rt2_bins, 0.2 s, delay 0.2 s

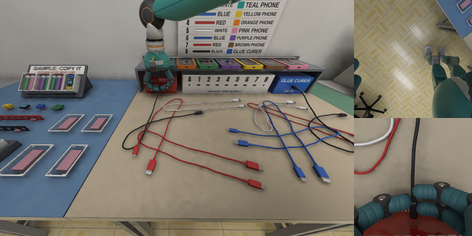R 534 -336 33, 3 -2 -100, 69 72 0, 3, tips 0 -11 129, 12 8 130, -12 11 131. L 346 331 490, 0 0 -100, 0 -100 0, 126, tips 0 75 145, 12 -74 147, -12 -74 147. Base. Head -46 39. Camera 168 -61 253, 54 -56 -63, -72 -70 0

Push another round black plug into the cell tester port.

0 130 126 128 128 128 128 255 128 131 125 128 125 126 128 126 126 128 128 128 128 128 128 0 128 128 128 128 128 128 128 128 128 128 128 128 128 128
